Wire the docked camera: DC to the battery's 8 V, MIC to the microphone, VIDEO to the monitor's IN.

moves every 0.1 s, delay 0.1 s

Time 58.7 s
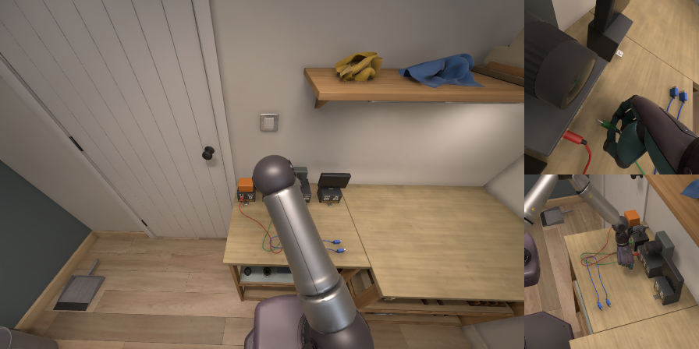C543 R541695388464592515592538494000t518537605i519556607m506544563r490542556l478542551e508573323

R502499519
R501499514
R501500510501500500500
R501500506
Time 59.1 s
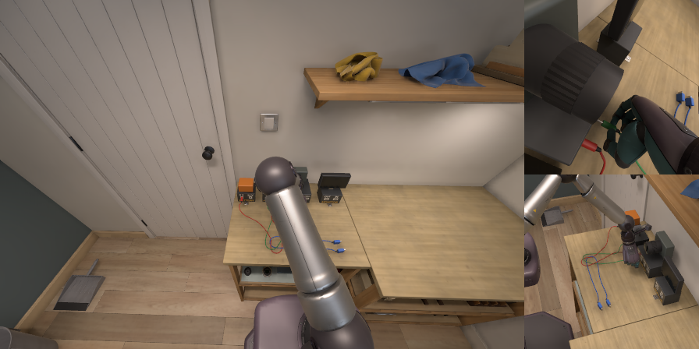C543 R541695394464592515593537495000t518537605i519556607m506544563r490542556l478542551e509576325

R501499504
R501499503i504481487m500501500r499501499
R501499503
R501499504500501500500
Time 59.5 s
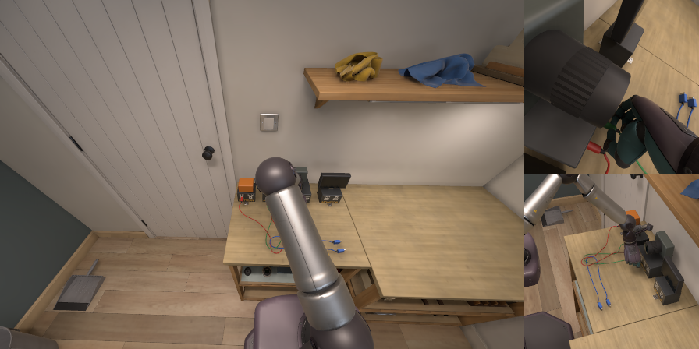C543 R541695395464592515593537495000t518537605i519556607m506545563r490543556l478542551e509577326

R501498505
hold
R501499503500501500500
hold
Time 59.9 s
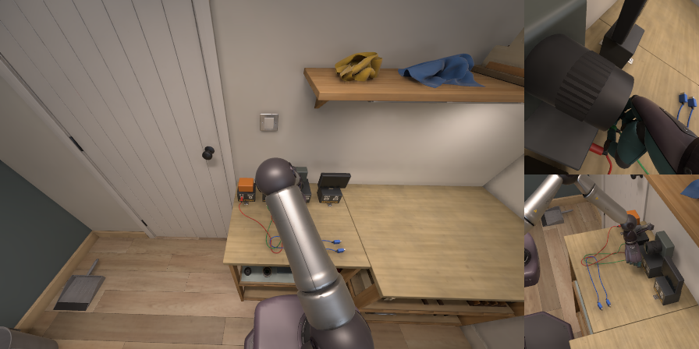C543 R541695396464592515593537494000t517537605i519556607m506545563r489543556l478542551e509577326

hold
hold
R500498502500501501500
R500498504499502501500
R500498505499503500500
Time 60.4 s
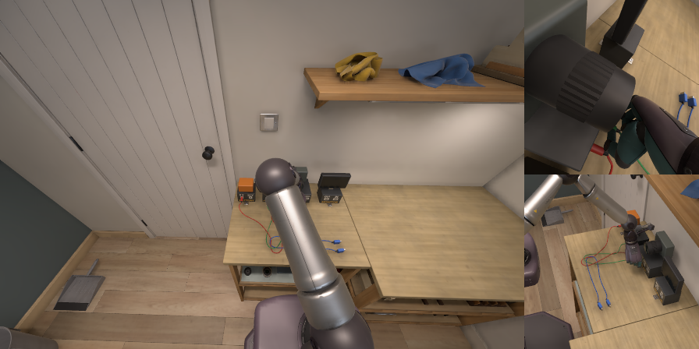C543 R541695396464592515592538493000t517537605i519556607m506545563r489543556l478542551e510578327

R500498506499503500500
R500498508499503500500
R500497509499503500500
R501497510499503500500
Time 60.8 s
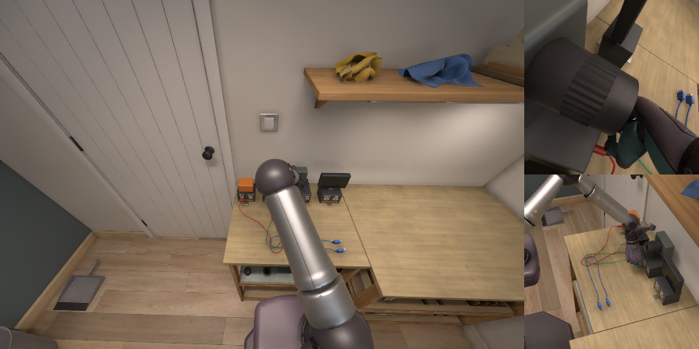C543 R541695397464592515592538488000t516537605i519556607m506545563r489543556l478542551e509579328

R500497510499503500500
R500497510499503500500
R500497509499503500500
R500496509
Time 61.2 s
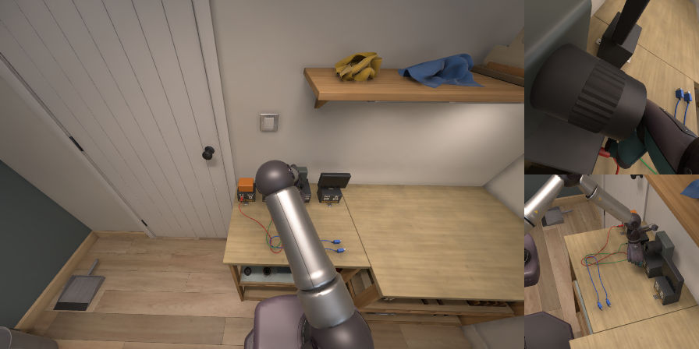C543 R541695399465593514591537484000t515537605i519557607m506545563r489543556l478542551e509581329

hold
R500497505502498500500
R500498501503495500500
R501498497504493500500
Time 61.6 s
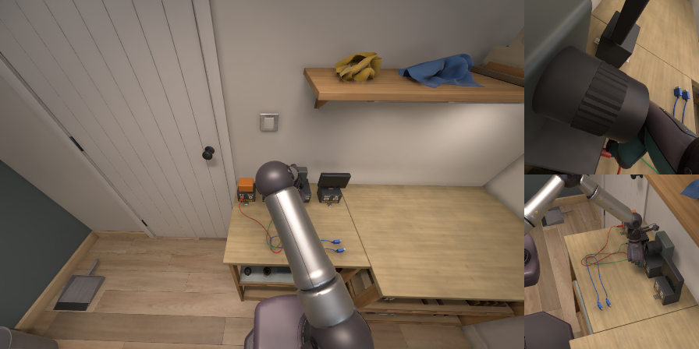C543 R541695399465593515591537483000t514537605i519557608m506545563r489543556l478542551e509581329

R501498495503493500500
R501498495502495500500
hold
hold
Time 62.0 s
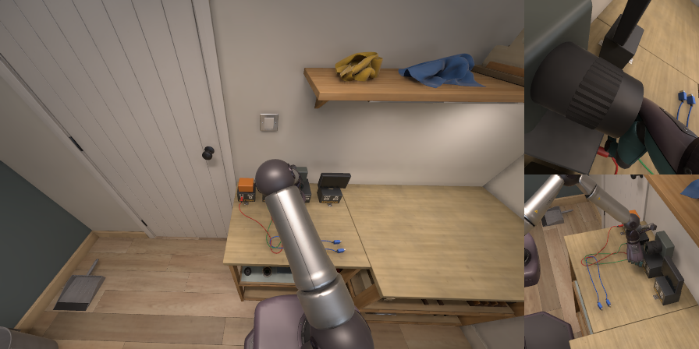C543 R541695398464592515592537490000t517537605i519556608m506545563r489543556l478542551e509579327

hold
Rt502515491i503485490
Rt501505497i501494497
Rt500499500i500501500
Rt500497501i500503500
Rt500495500i500505499
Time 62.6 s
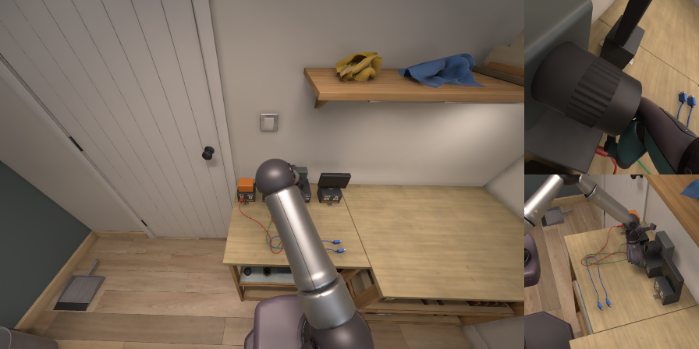C543 R541694398464592515592537491001t517535606i519558608m506545563r489543556l478542551e509578327

Rt500493501i499507499m500499505r500498504l500498503
Rt501495500m500500506r500499504l500499503
Rt501499500i499503500m500500506r500498507l500499504
Rm500500506
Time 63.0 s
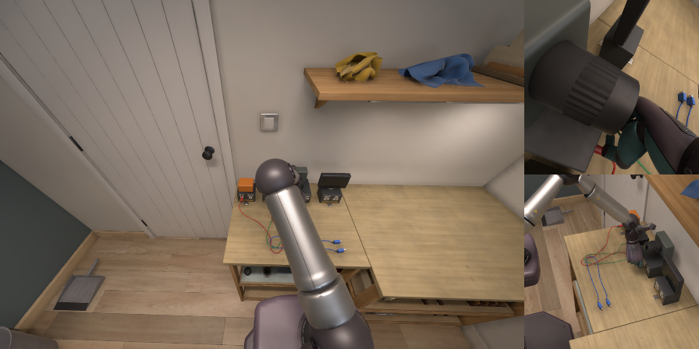C543 R541694397464592515592537491011t517529606i518565607m506544568r490541559l478541554e509578327

R501497498t500501500m500499505r500500504l501498504
R501493497t500499501i500500501m500499504r500500502
R503485493499504499500r500500502l501499503
R504479490499509496500t500497500i500502500m500500501r500500502
